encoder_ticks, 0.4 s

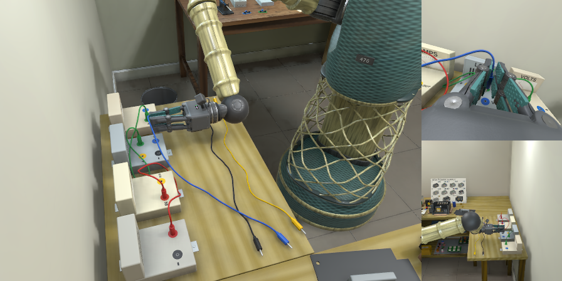R joints 116 38 38 110 14 95 129, 874 -362 111, 79 -61 0, -61 -79 -1, 11. Torso joints 497. Base. Camera 1343 184 688, -59 -44 -68, -60 80 0
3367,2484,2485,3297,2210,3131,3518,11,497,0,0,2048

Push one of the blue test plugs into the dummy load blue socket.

3348,2485,2479,3297,2195,3138,3534,0,497,0,0,2048
